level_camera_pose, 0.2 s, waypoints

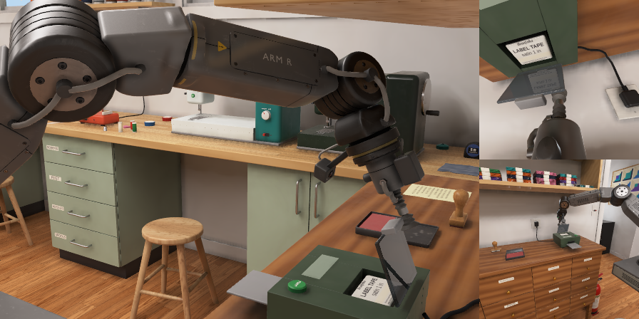R 220 239 603, 40 89 -23, 51 0 86, 40. Base. Camera 393, 0 24 97, 100 0 0
R555560401540589477551500586040 B500500500

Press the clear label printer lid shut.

R546573406509599494551500586040
